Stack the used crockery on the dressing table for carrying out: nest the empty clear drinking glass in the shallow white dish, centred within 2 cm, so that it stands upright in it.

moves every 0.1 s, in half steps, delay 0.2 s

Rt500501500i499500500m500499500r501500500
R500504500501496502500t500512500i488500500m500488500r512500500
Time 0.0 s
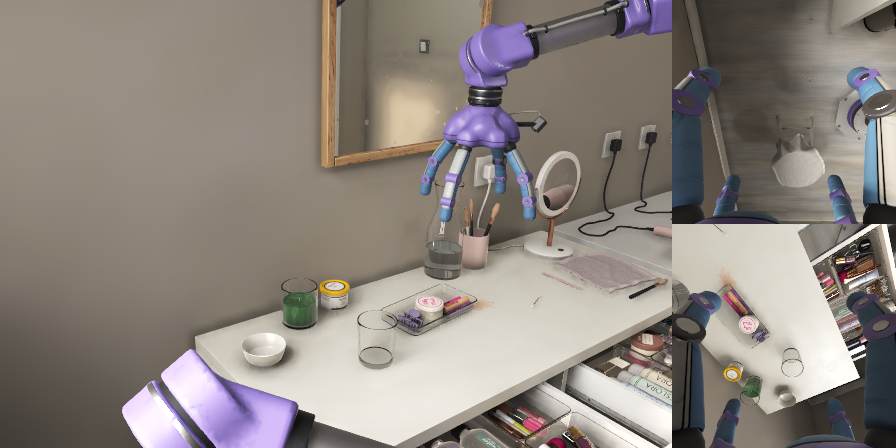C520 R572595533500600500436500423195t500390679i609500679m500609679r391500679 L478643342500600500516500599195t500610679i610500679m500390679r390500679

R498512501502492506500
R496522501503486510500t500510499i489500499m500489499r511500499
R490528500504480515500t500506499i490500499m500490499r510500499
R482536499505476516500t500505500i489500500m500489500r511500500
R475544497508474517500t500506500i488500500m500488500r512500500
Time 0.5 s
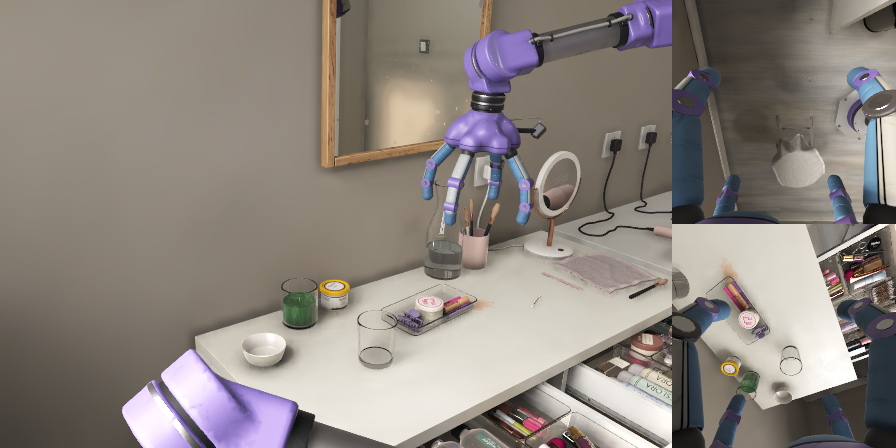C520 R570599533493600502444498417170t500404679i594500679m500594679r406500679 L478643342500600500516500599195t500610679i610500679m500390679r390500679

R472546497510472515500t500507500i487500500m500487500r513500500
R471544495508474517500t500508500i488500500m500488500r512500500
R471544495508476517500t500508500i488500500m500488500r512500500
R465550495511476517500t500509500i495500500m500495500r505500500
R461552493513474520500t500509500i495500500m500495500r505500500
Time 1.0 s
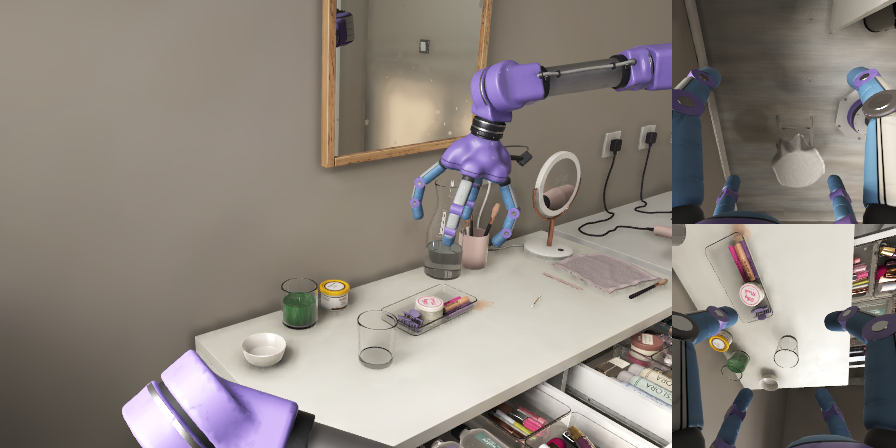C520 R564609532480598505464497407143t500414679i577500679m500577679r423500679 L478643342500600500516500599195t500610679i610500679m500390679r390500679

R457556488515474519500t500510500
R457554488516476518500t500499500
R453552486517478515500t500510500i481500498m500481498r519500498
R458546485517480512500t500504500i499500500m500499500r501500500
R459540484517482509500t500518498i480500497m500480497r520500497
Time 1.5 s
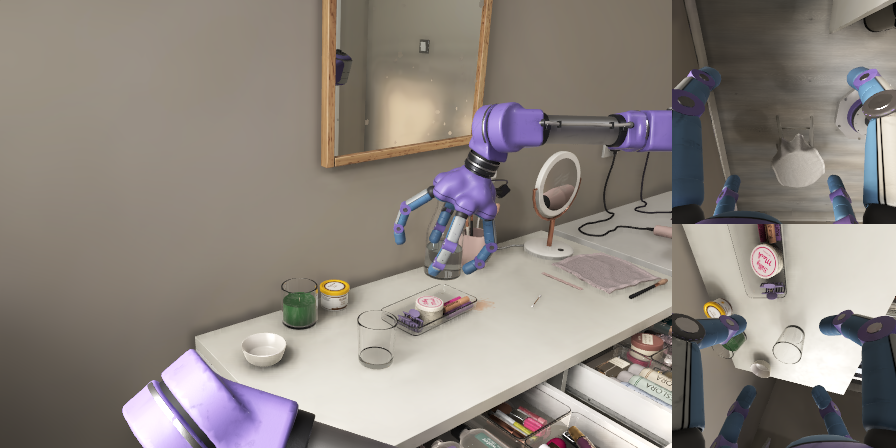C520 R553622530463592510486505401127t500424679i571500679m500571679r429500679 L478643342500600500516500599195t500610679i610500679m500390679r390500679

R458538482518484506500t500499500i509500501m500509501r491500501
R454538480517486505500
R451540480518486504500t500493501
R449540477521486501500i505500500m500505500r495500500
R447538475521486501500
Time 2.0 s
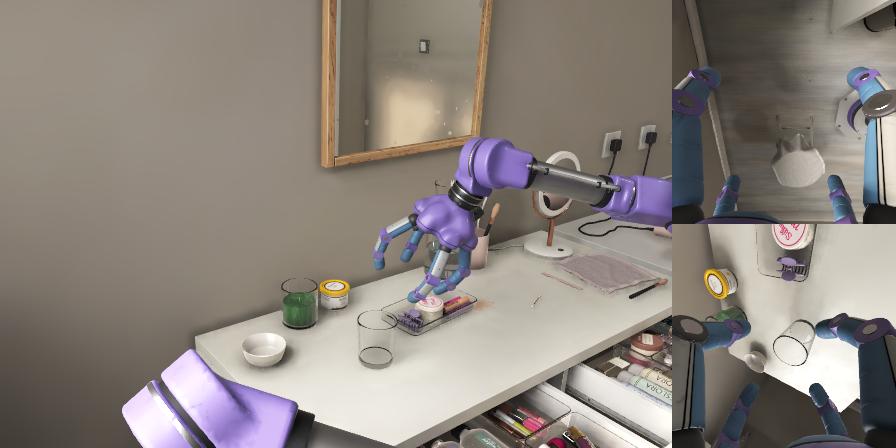C520 R540634526455588517503520402119t500430679i569500679m500569679r431500679 L478643342500600500516500599195t500610679i610500679m500390679r390500679

R454532478517488499500
R465524482514492499500
R474516487512494498500
R484510492507496499500
R495506497
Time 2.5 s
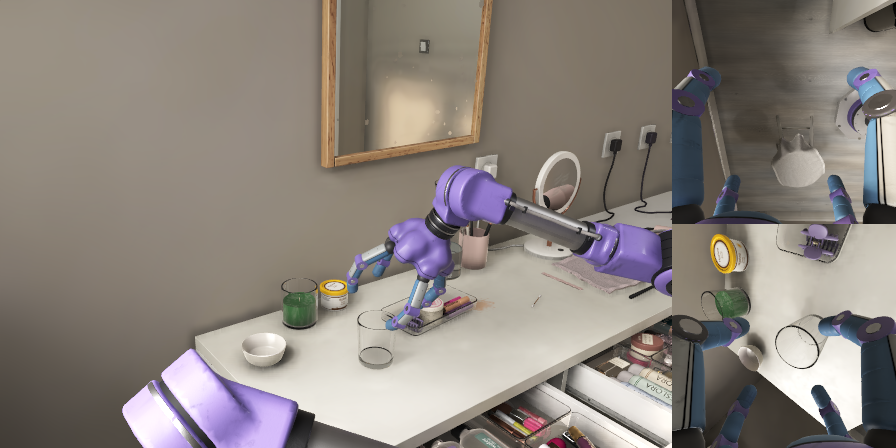C520 R529641521454585524513533407121t500430679i570500679m500570679r430500679 L478643342500600500516500599195t500610679i610500679m500390679r390500679

R499502498
hold
hold
R498514501
R497532502
R497556502
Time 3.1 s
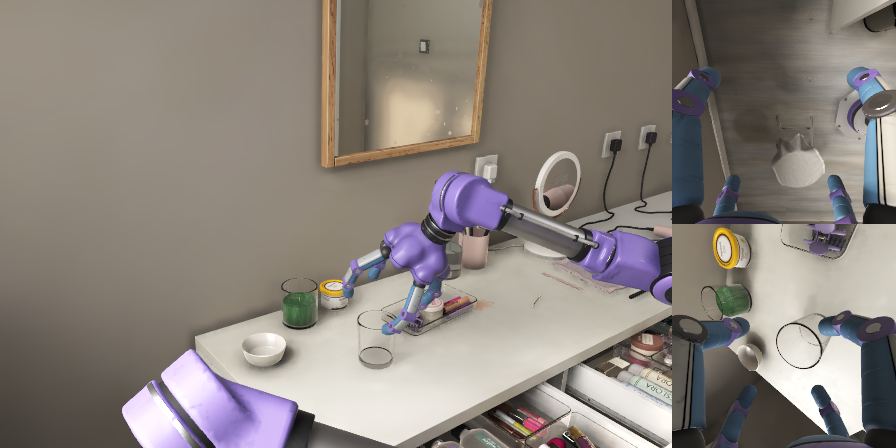C520 R528642520454585525514535407121t500430679i570500679m500570679r430500679 L478643342500600500516500599195t500610679i610500679m500390679r390500679

R497572502t500504500i496500500m500496500r504500500
R501570502i494500500m500494500r506500500
R500554500t500504500i496500500m500496500r504500500
R500536500t500505500i495500500m500495500r505500500
R500524500t500505500i496500500m500496500r504500500
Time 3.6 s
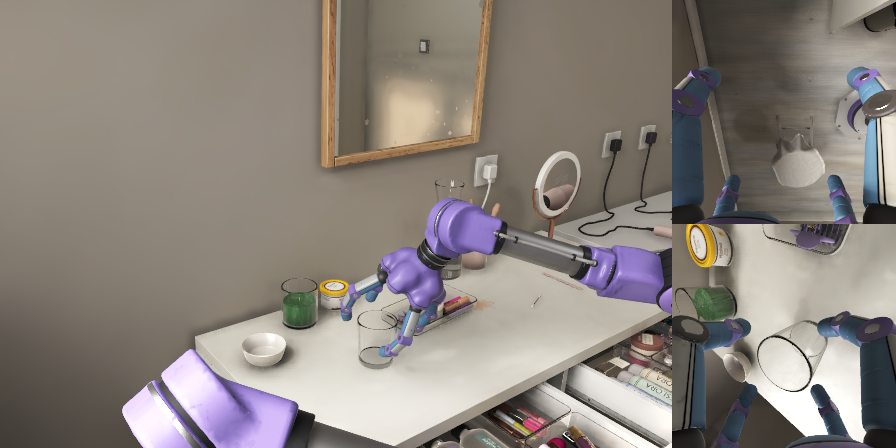C520 R527657521454585525514535407113t500433679i566500679m500566679r434500679 L478643342500600500516500599195t500610679i610500679m500390679r390500679

R502512499t500505499i492500499m500492499r508500499
Rt500502500i498500500m500498500r502500500
hold
hold
Rt500505500i495500500m500495500r505500500
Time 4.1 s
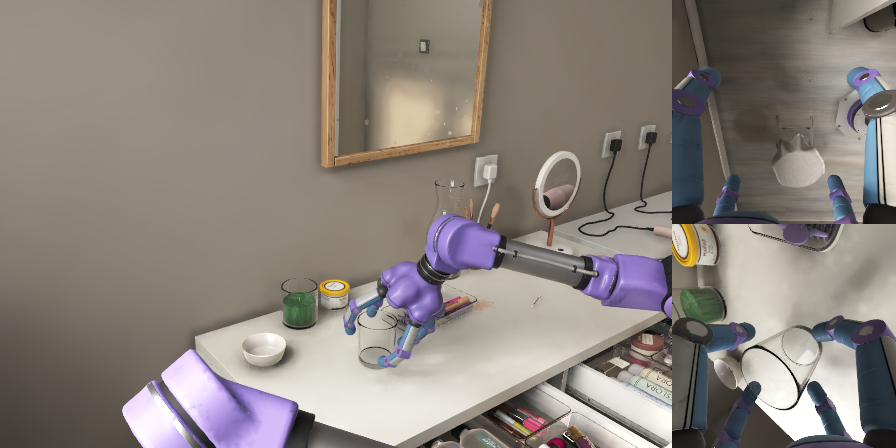C520 R527662521454585525514535407102t500439679i561500679m500561679r439500679 L478643342500600500516500599195t500610679i610500679m500390679r390500679

Ri495500500m500495500r505500500
Rt500505500i495500500m500495500r505500500
Rt500505500i495500500m500495500r505500500
Rt500505500i495500500m500495500r505500500
Rt500505500i495500500m500495500r505500500
Rt500505500i495500500m500495500r505500500
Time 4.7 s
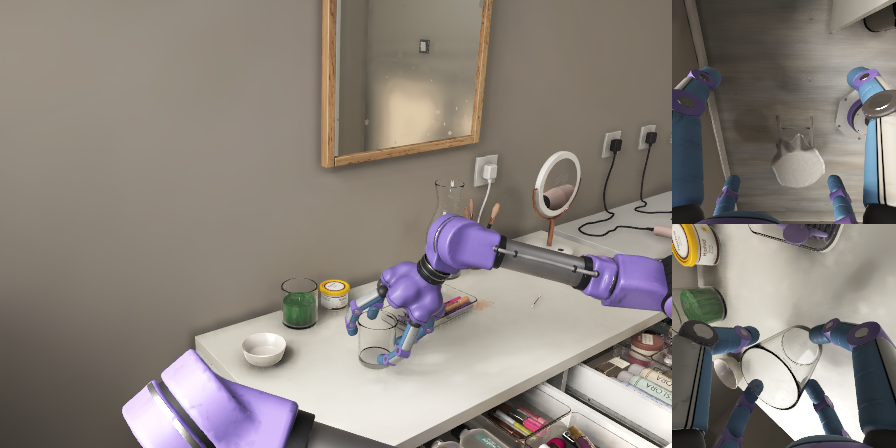C520 R527661521454585525514535407087t500447679i554500679m500554679r446500679 L478643342500600500516500599195t500610679i610500679m500390679r390500679

Rt500501500i495500500m500495500r505500500
Rt500499500i495500500m500495500r501500500
R500502500i499500500m500495500
Rm500499500
Rt500507498i491500497m500492497r510500497
Rt500513496i483500494m500484494r519500494
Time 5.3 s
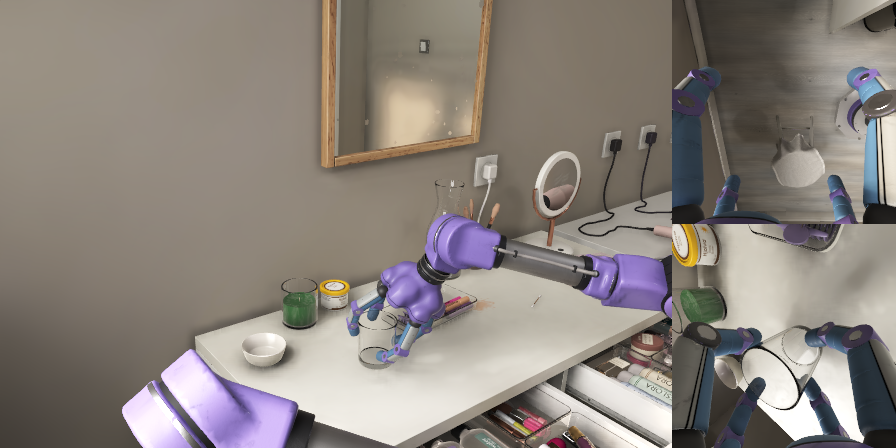C520 R527662521454585525514535407079t500448679i549500679m500547679r449500679 L478643342500600500516500599195t500610679i610500679m500390679r390500679

Rt500517495i476501492m500478492r525500492
R500498500
R500488500m501479492
R500476500
R497456500m501478492
R490442500
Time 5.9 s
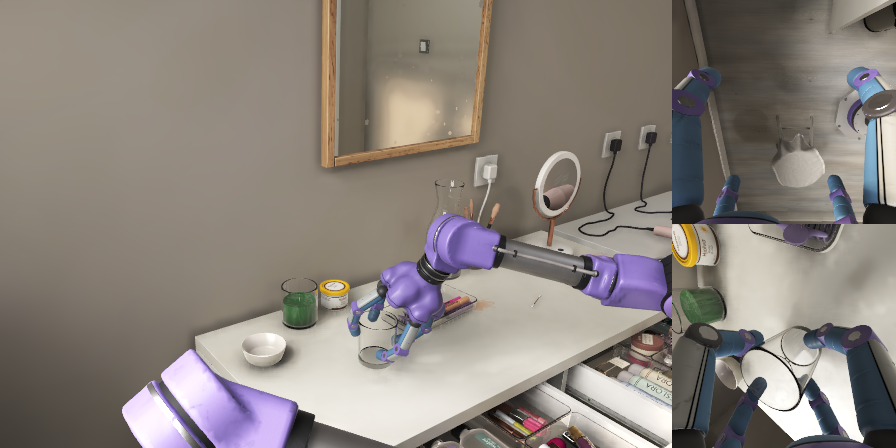C520 R527660521454585525514535407074t500452678i547500678m500546678r451501678 L478643342500600500516500599195t500610679i610500679m500390679r390500679

R469434499500498500500
R446436499500496500500
R422452498500494500500
R403472497500494500500
R393488498500494500500
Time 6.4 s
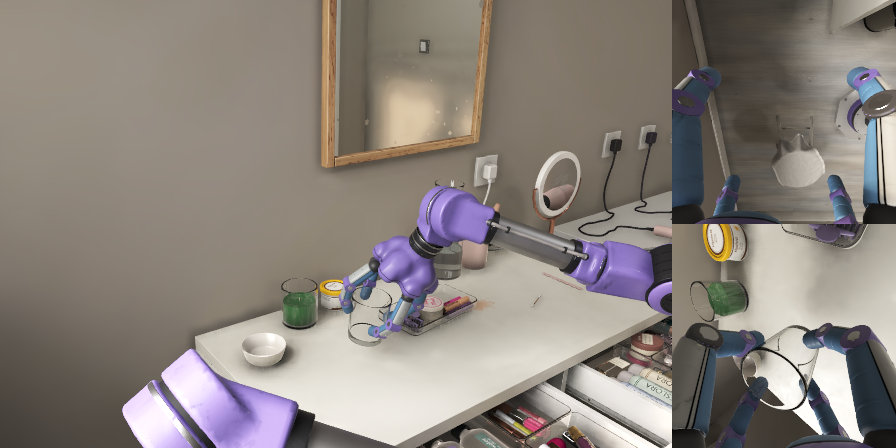C520 R521647521453585525515535408072t500453678i546499678m500545678r453501678 L478643342500600500516500599195t500610679i610500679m500390679r390500679

R391494497501494502500i478503492r520497493
R391498497501492502500
R393498498501492502500
R403502497501494502500
R416504497502496503500
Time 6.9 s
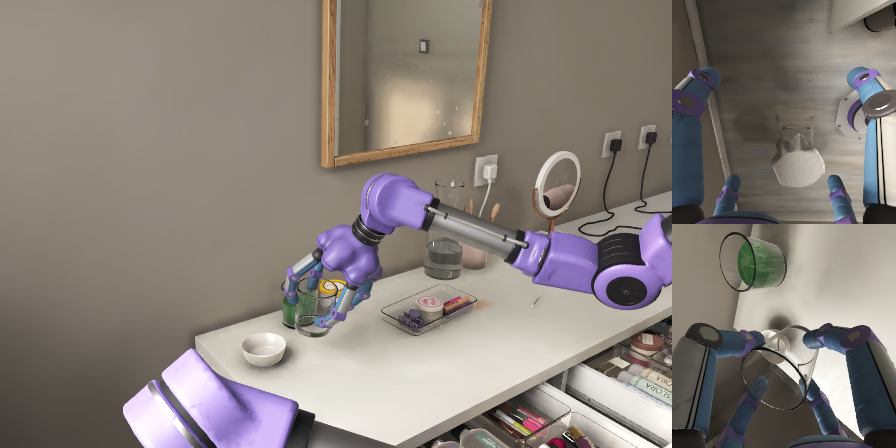C520 R491644520452585520522534409072t500453678i546500678m499545678r453501678 L478643342500600500516500599195t500610679i610500679m500390679r390500679

R432510498502496503500
R450512499
R470516501501498502500
R484516500
R494512499
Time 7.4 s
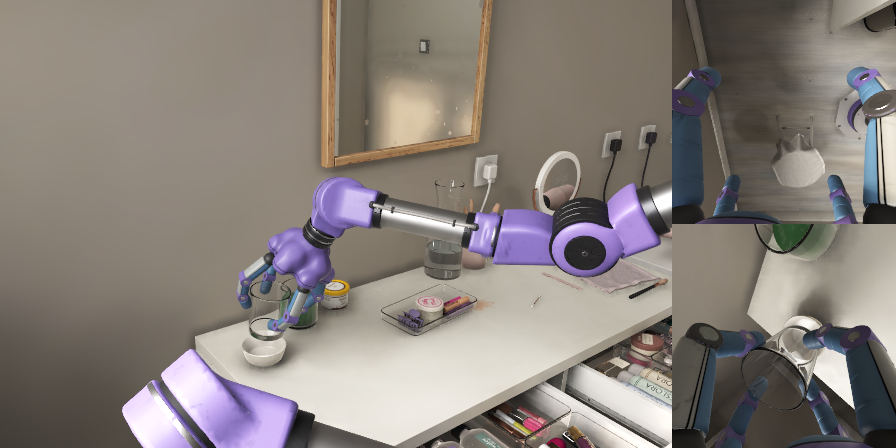C520 R472646520451585519525535410072t500453678i546500678m499545678r453501678 L478643342500600500516500599195t500610679i610500679m500390679r390500679

hold
Ri478504492m502479492
hold
hold
R501500502499500496500
R501502502498500491500
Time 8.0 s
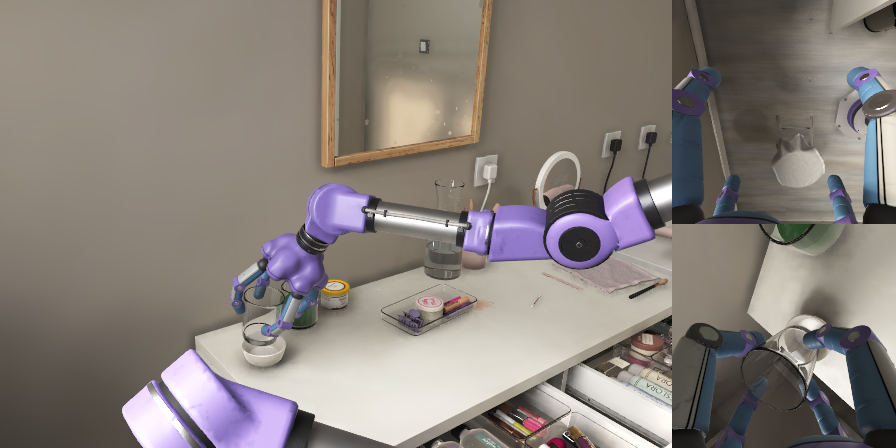C520 R471648520450585519526535410072t500453678i546500678m499545678r453501678 L478643342500600500516500599195t500610679i610500679m500390679r390500679

R498506501497500490500
R501514502496500488500
R503524500498500491500
R502534499
R502536499
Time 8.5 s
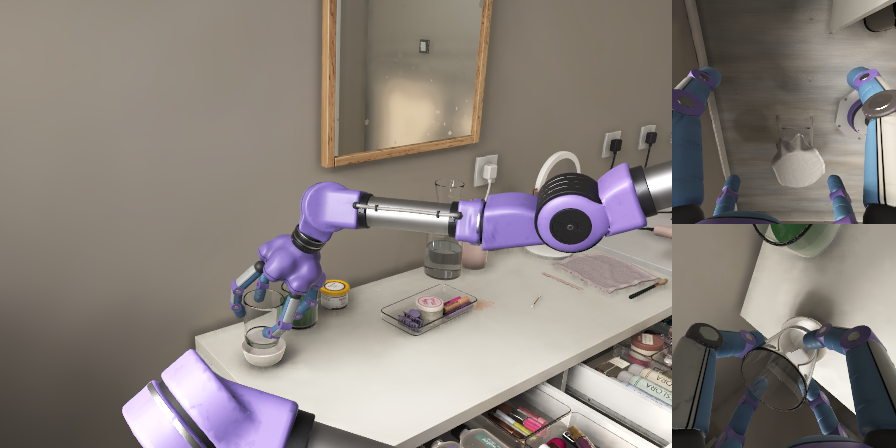C520 R471651520457589517528531409072t500453678i546500678m499545678r453501678 L478643342500600500516500599195t500610679i610500679m500390679r390500679

R498526501
R500516500i478505492m503479492
R500510500
hold
R503502500
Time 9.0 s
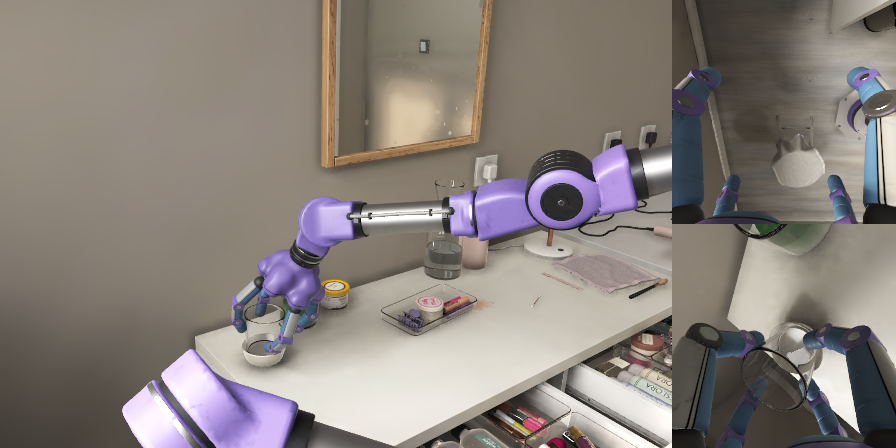C520 R471658520458589517529531409072t500453678i546500678m499545678r453501678 L478643342500600500516500599195t500610679i610500679m500390679r390500679

hold
hold
hold
R500502500t500506498i489503496m502489496r511499497
R500500500t500501500i499500500m500499500r501500500
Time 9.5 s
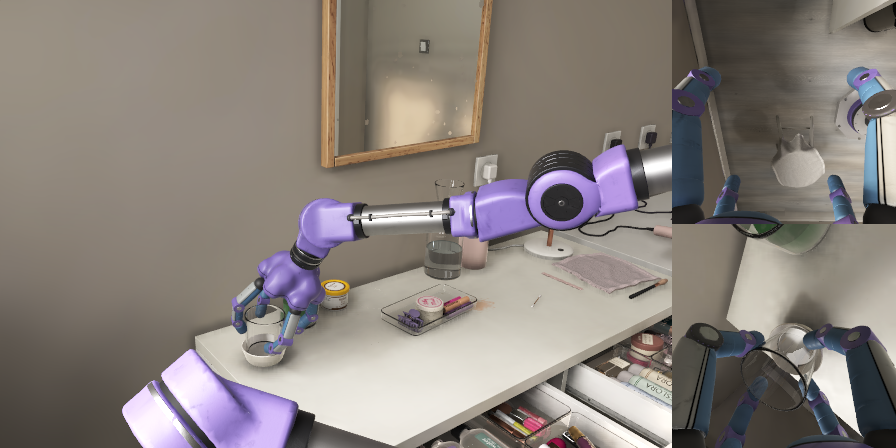C520 R472658520458589517529531409072t500453678i546500678m499545678r453501678 L478643342500600500516500599195t500610679i610500679m500390679r390500679

Rt500498500i502500500m500502500r498500500
R500498500t500499500i501500500m500501500r499500500
R500486500t500498500i502500500m500502500r498500500
R498470501t500495500i507500500m501507500r495500500
R498450501t500480500i519500500m501521500r481499500
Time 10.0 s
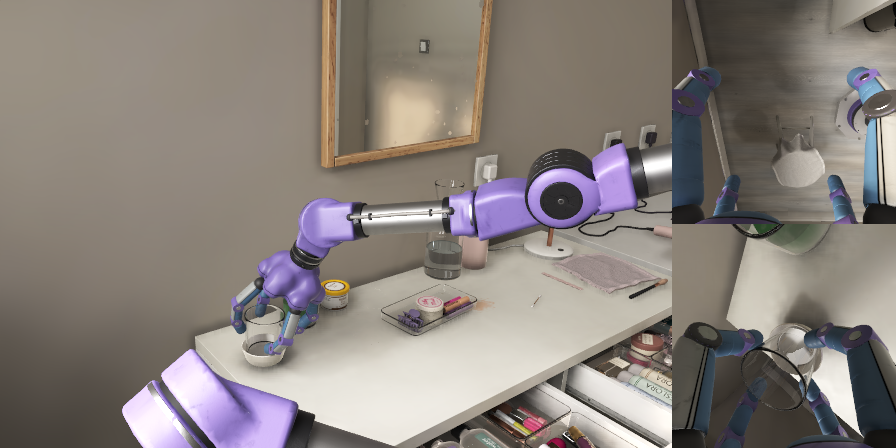C520 R472658520458589517529531409077t500451678i548500679m499547678r450501678 L478643342500600500516500599195t500610679i610500679m500390679r390500679

R500434500t500471500i530500500m501531500r471499500
R503414498t500477500r476499500
R506402498
R518418494500500503500m500505500
R531444488502500506500
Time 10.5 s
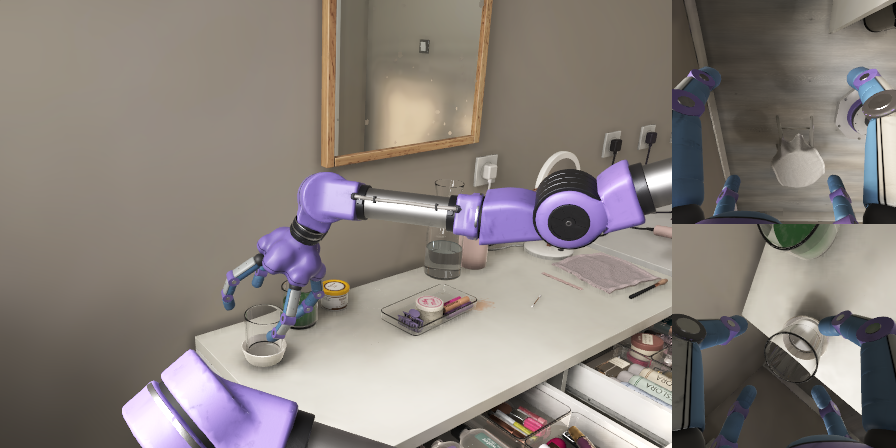C520 R472641520458589517528531409135t500422679i576500679m500577679r423500679 L478643342500600500516500599195t500610679i610500679m500390679r390500679

R539458485503500508500
R545462482502500509500
R557470478503500510500
R560478476503498510500
R549486479502498509500
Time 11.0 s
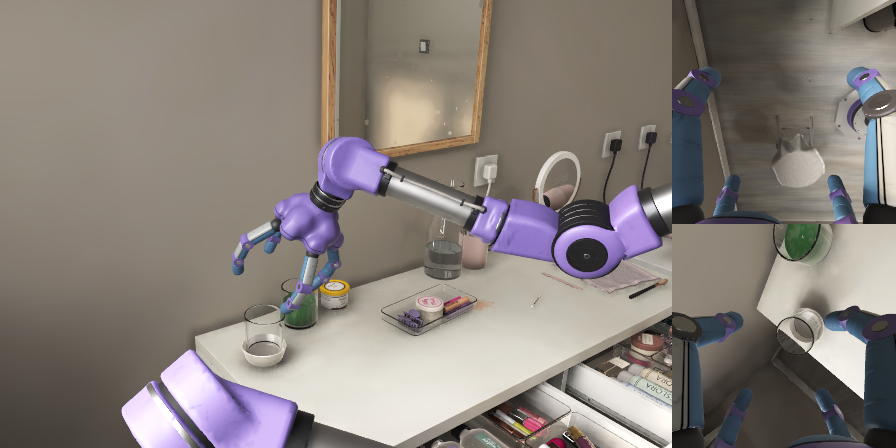C520 R480627517453586519526535410140t500421679i579500679m500580679r421500679 L478643342500600500516500599195t500610679i610500679m500390679r390500679

R530492489502500506500
R512498496
hold
hold
hold
